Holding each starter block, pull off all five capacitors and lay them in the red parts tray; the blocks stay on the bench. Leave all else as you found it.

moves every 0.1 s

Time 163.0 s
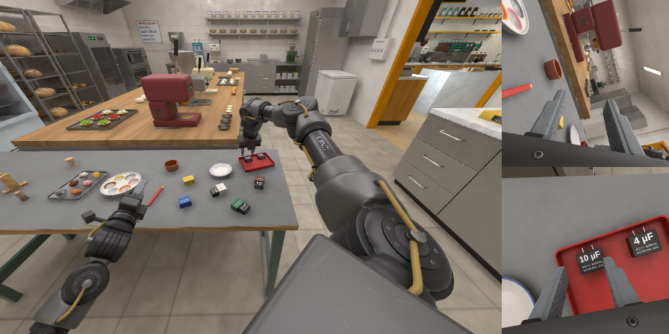C536 R494621448491592537598501521044e536545373 L403604365488500599550414505046e395618235

R480489459497530501523
R478500454497531501500
R478504453496531501500e475495497
R477505452496531501500e468488494
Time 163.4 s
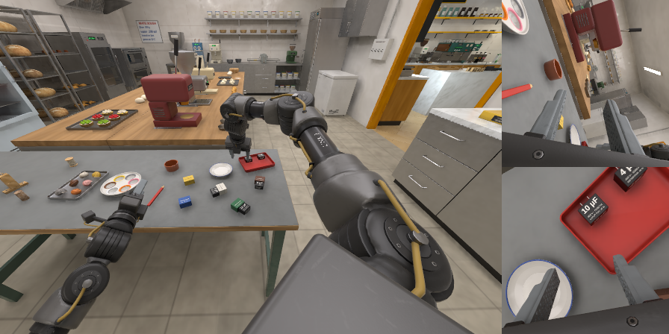C536 R485619429505594534597503476067e530542372 L403605365488500599550414505046e395618235

R477504451496531500500e464485491
R477504450496532500500e462486489
R477505451496532501500e463488488
R478505453496531501500e465486486
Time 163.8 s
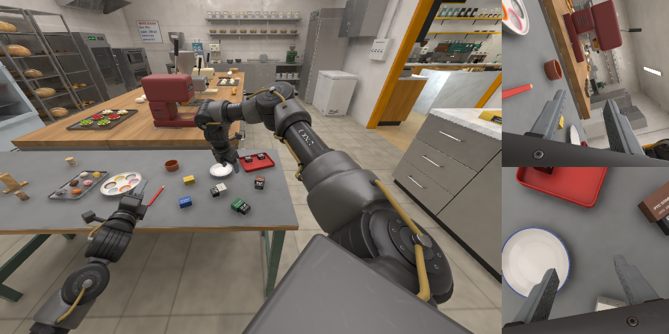C536 R476621409517596524576503436067e516536368 L403605365488500599550414505046e395618235

R479505455496529501500e467488486
R482503463497522501500e475490488
R487502473498515500500e483494491
R494501486499508500500e490497495
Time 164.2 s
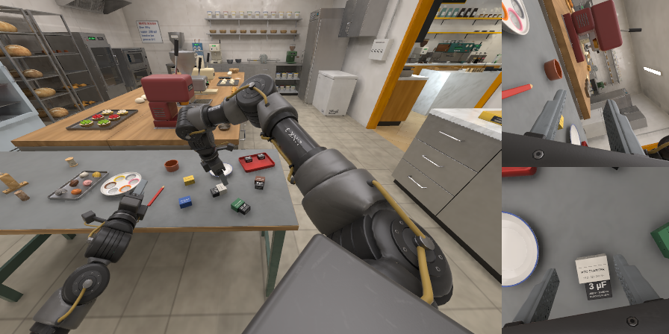C536 R468622394522596514551501414067e505532363 L403605365488500599550413505046e395618235

R498501496499503500500
hold
hold
R500508499
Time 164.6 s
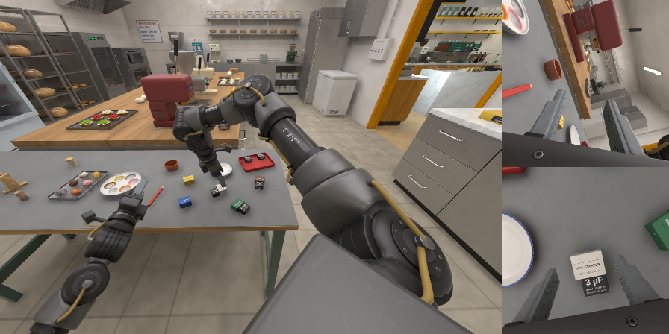C536 R467622392523597513548500412067e504532363 L403605365488500599550414505046e395618235

R500517499
R500523500500501500500
R499523501
R499520500
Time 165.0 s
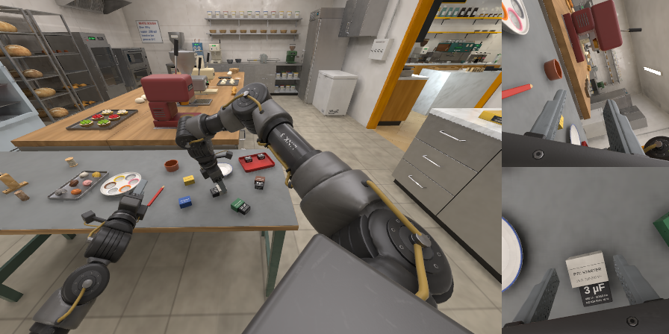C536 R467630392523597512548500412067e502538364 L403605365488500599550414505046e395618235

R499514499
R500507499
hold
hold
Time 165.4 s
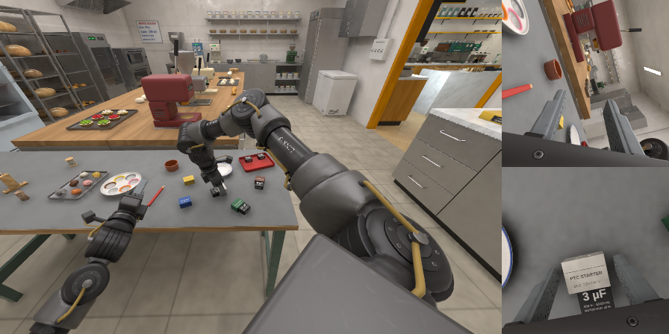C536 R467635392523597512548500412067e502540364 L403605365488500599550414505046e395618235

R500500500500500500460
R500500500500500500460
R500500500500500500460
R500500500500500500460
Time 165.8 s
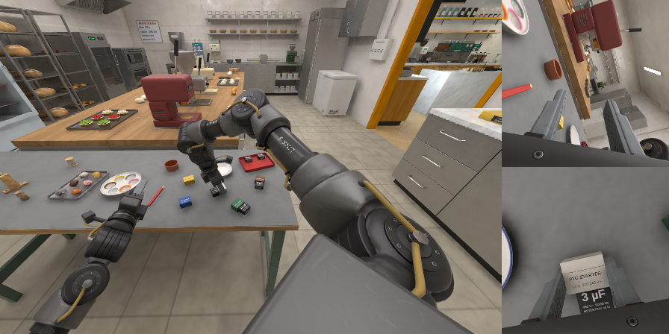C536 R467635392523597512548500412044e502540364 L403605365488500599550414505046e395618235

R500500500500500500490
R500500499500500500490
R500500499500500500490
hold
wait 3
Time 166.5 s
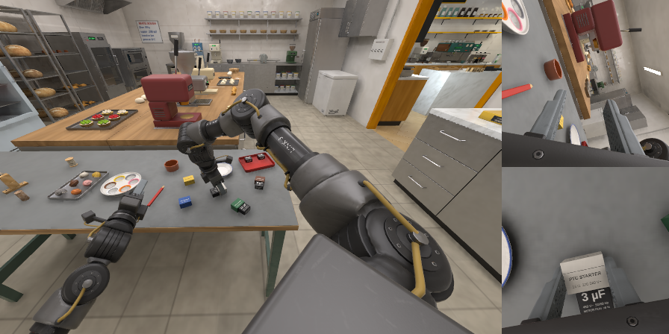C536 R467635392523597512548500412044e502540364 L403605365488500599550414505046e395618235

R500487500
R498473500500498501500
R488459500502489505500
R476454499505480508500
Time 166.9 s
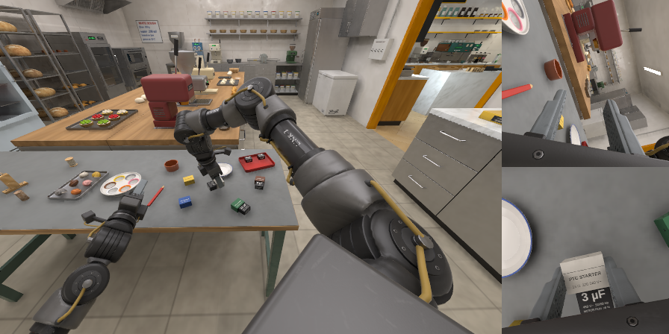C536 R464623392517597517557504418044e505534364 L403605365488500599550414505046e395618235

R458461499506474511500e504471492
R443474498506472512500e493482490
R434483496506471512500e487492491
R431487496506471513500e486498493
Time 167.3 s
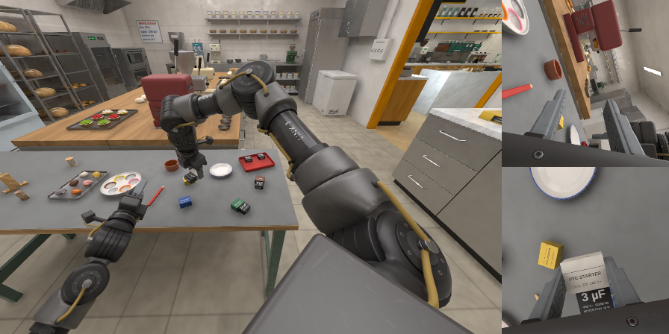C536 R439612391491596527583522448044e503525360 L403605365488500599550413505046e395618235

R431489495506471514500e486502494
R433489494507471514500
R433488491507471513500
R436489485506472513500
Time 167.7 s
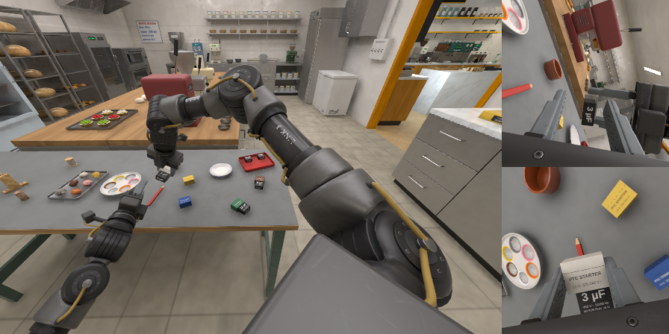C536 R411607388463589525591541489044e496527357 L403604365488500599550414505046e395618235

R454492473505477511500
R475494463504483508500
R491496466502490505500e505494501
R499499476e503493499
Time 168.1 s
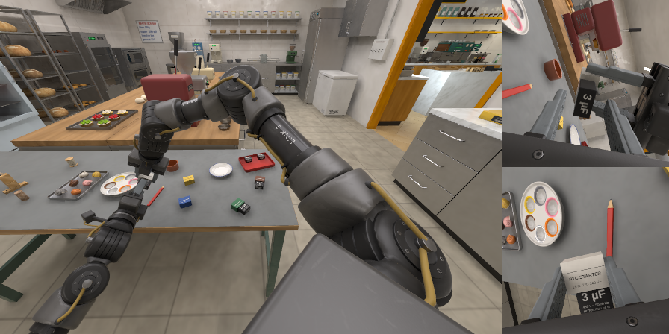C536 R401605375449584520586550510044e495527357 L403604365488500599550414505046e395618235

R501501488
R500501496
hold
hold
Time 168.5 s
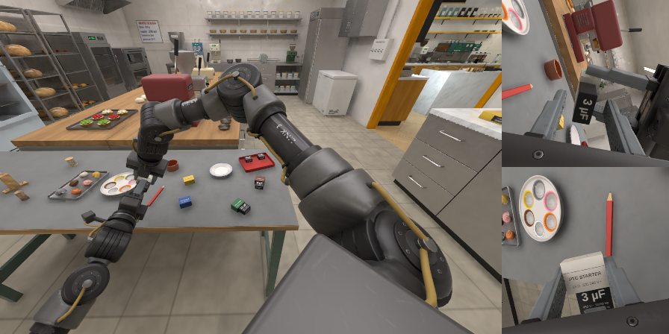C536 R401605373449584520586550510044e495526356 L403605365488500599550413505046e395618235

L501499500500500500460
L500500500500500500460
L500500500500500500460
L500500499500500500467
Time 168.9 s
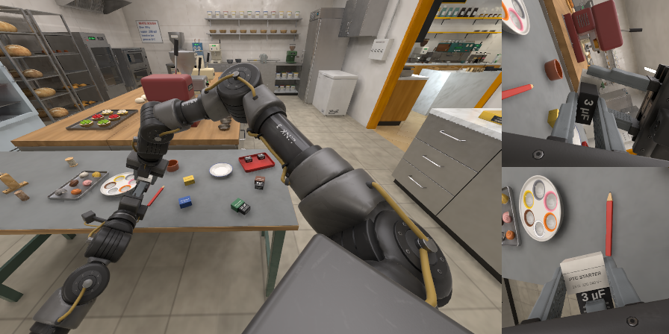C536 R401605373449584520586550510044e495526356 L403605365488500599550414506019e395618235

hold
hold
hold
L501499498
L501499495
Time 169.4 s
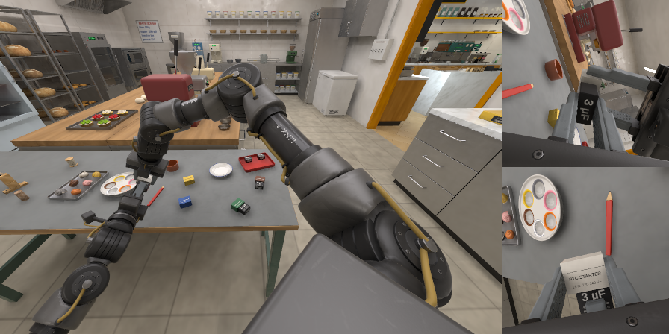C536 R401605373449584519586550510044e495526356 L403605364488500599550413506019e395618235

L501499491
L502499488
L503499485
L503499484
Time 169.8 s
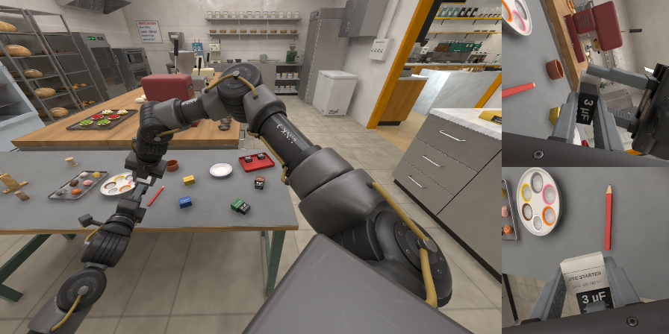C536 R401605371449584518586550510044e495526356 L404605361488500599550414506019e394619233

L503499484
L501500488
L501500496
hold
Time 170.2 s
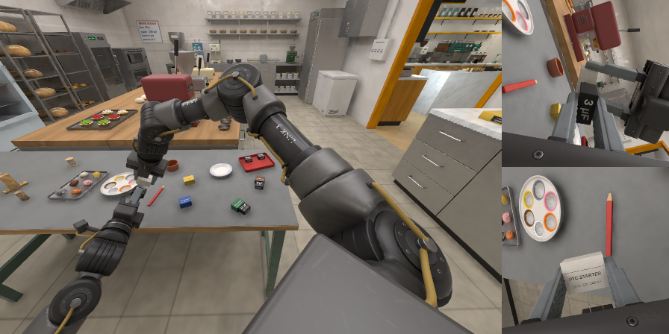C536 R401605373449584520586550510044e495526356 L404605357488500599550413505019e393621229

hold
L500500500
R501500501
R504500510500502499500
R510502521499506498500
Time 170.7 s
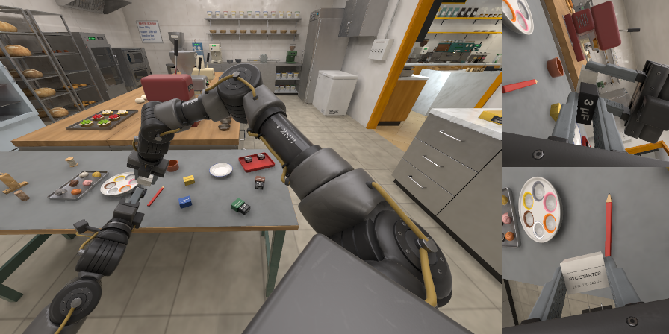C536 R402605375450584521586549509044e496526357 L404605357488500599550413505019e393621229

R529505524497515494500
R549509521495523490500
R560510517494527488500
R565511514494529487500e513493504
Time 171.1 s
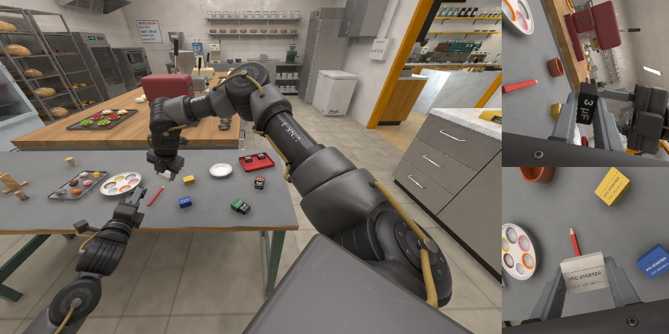C536 R419609384467590527590539480044e500526359 L404605357489500599550414505019e393621229

R566511513494530487500e511494503
R565510513493530487500e511498504
R565511513493530486500e510503505
R564514512493530486500e508506506
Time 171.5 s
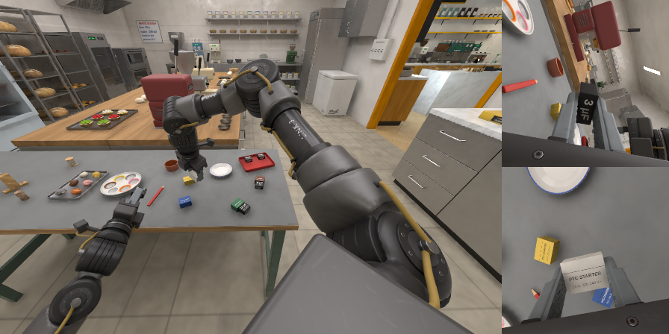C536 R447613389496597526578519440044e506524361 L404605357488500599550413506019e393621229

R556526509494529487500
R546537506494527488500
R529541503495520490500
R512537501497512494500
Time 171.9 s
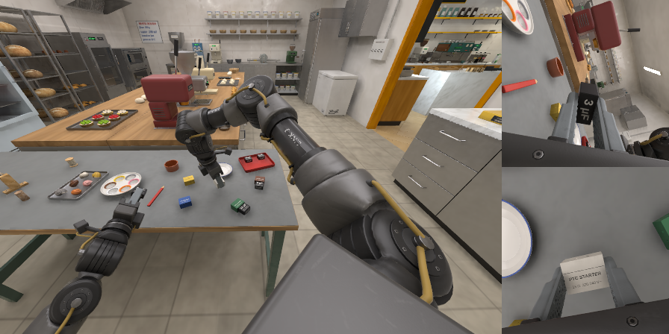C536 R466627392520597514552501414044e504534364 L404605357488500599550414506019e393621229

R503526500
R501514499
R501506499
hold
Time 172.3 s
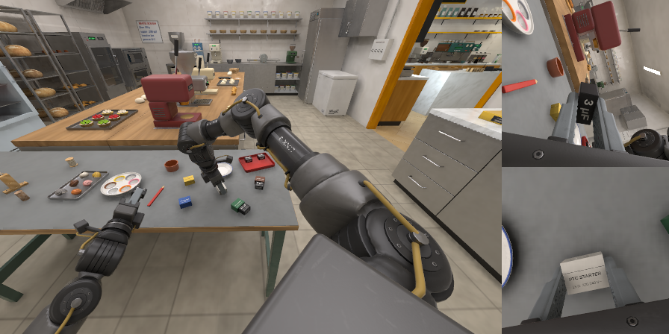C536 R467635392523597512548500412044e502540364 L404605357488500599550414505019e393621229

hold
R499500500500500500523
hold
hold
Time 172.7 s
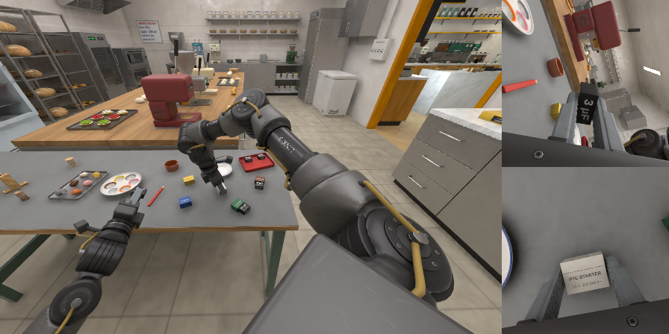C536 R467635392523597512548500412057e502540364 L404605357488500599550413506019e393621229

hold
hold
hold
R500487500
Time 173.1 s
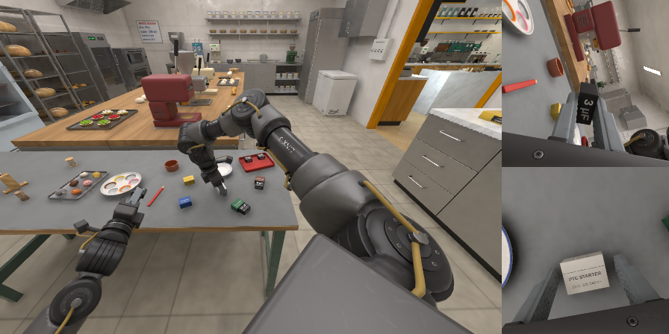C536 R467635392523597512548500412067e502540364 L404605357488500599550413506019e393621229

R498472499501498501500
R488458498504490504500e509467495
R475453495507481507500
R457461490509475509500
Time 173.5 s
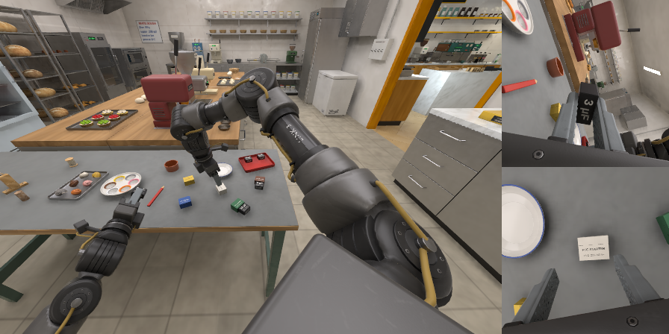C536 R459617391512597523563510423067e505529362 L404605357488500599550414505019e393621229

R442476485509473510500
R434485483509472510500
R433488483509473510500e481493487
R433488482510472511500e481496488
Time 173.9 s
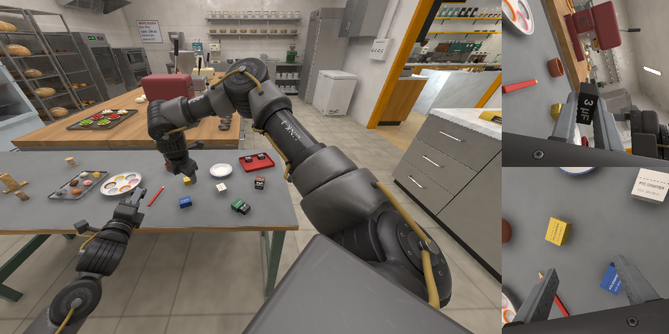C536 R432611384486592535586529457067e499523357 L404605357488500599550413506019e393621229

R435488480510472511500e485505493
R437489476509473511500e487509496
R442490471509473511500e488505495
R460492461508477509500
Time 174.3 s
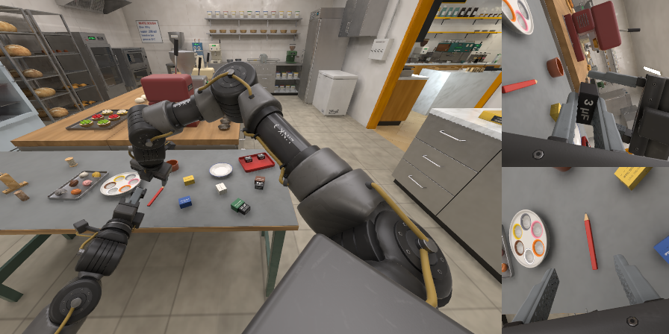C536 R406606373458583537589546498067e492525354 L404605357488500599550413506019e393621229

R481496454506482507500
R495498460503490505500
R502499475501497502500
R501500487
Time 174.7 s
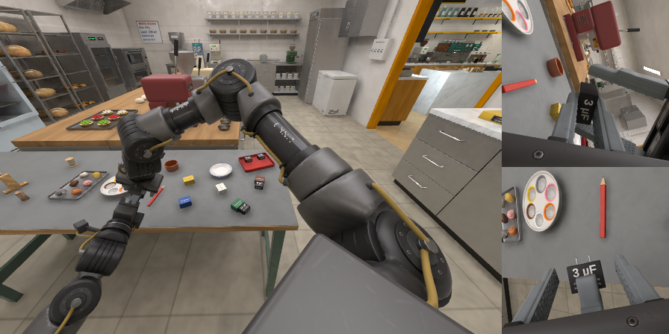C536 R404605358450579534586550511067e491523353 L404605357488500599550414506019e393621229

R500501496500500500460
R500501499500500500460
R501500500500500500460
R501499500500500500460
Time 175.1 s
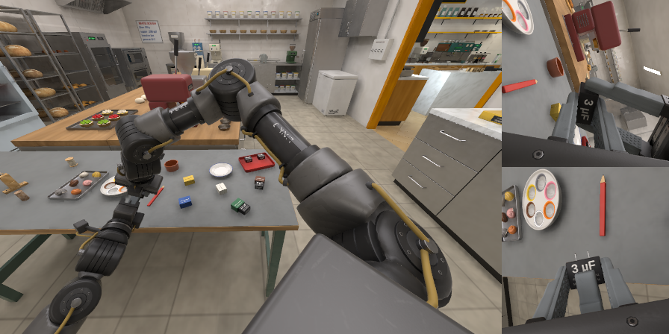C536 R404605358450579535586550511037e491523352 L404605357488500599550414506019e393621229

R500500500500500500462
hold
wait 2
L500499500500500500527
hold
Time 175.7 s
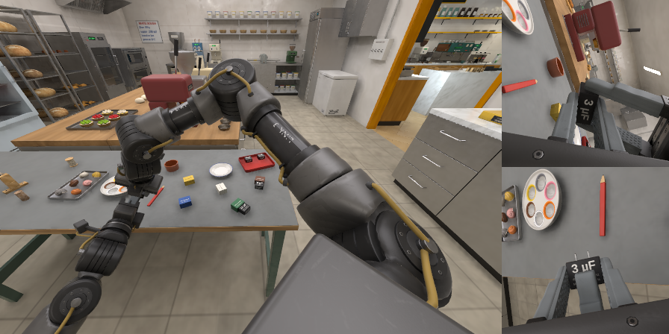C536 R404605358450579534586550511037e491523353 L404605357488500599550414506020e393621229

L500500499
hold
hold
hold
R500499502
